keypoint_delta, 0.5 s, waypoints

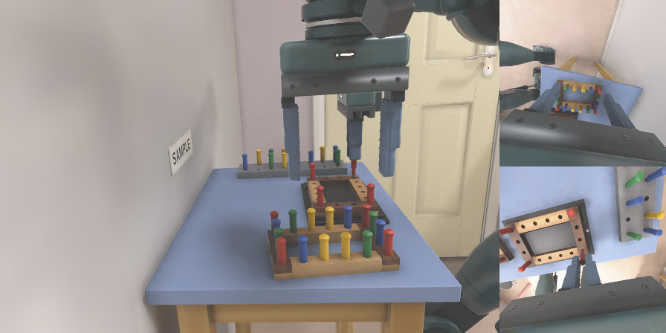R 187 186 670, 0 100 0, 7 0 100, 11. L 84 110 351, 0 100 -1, -100 0 7, 80. Base. Camera 1001, -2 29 96, 100 7 0

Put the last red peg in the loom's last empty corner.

R499507501502500511501500489 L501500500499500502499501501
